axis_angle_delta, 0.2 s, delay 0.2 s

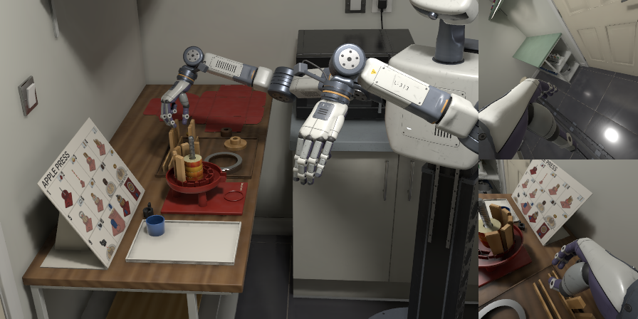R 208 -825 182, 12 24 -96, 91 -42 1, 23, tips 15 28 124, 23 66 126, 6 66 125, -10 40 66, -22 39 60. L 621 -71 417, 0 0 -100, -100 0 0, 96, tips 15 12 123, 21 -106 124, 4 -106 125, -13 -107 122, -28 -104 102. Base. Camera 1675 530 1059, -71 -54 -46, -59 81 -4

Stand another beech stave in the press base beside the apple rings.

right position: -3.0 -4.9 -2.0; rotation: -0.01 0.02 -1.00 18.7; gripper: 2.3; thumb: 0.0 0.0 0.0; index: 0.0 0.0 0.0; middle: 0.0 0.1 0.0; ring: 0.0 0.0 -0.1; little: 0.0 0.0 0.0
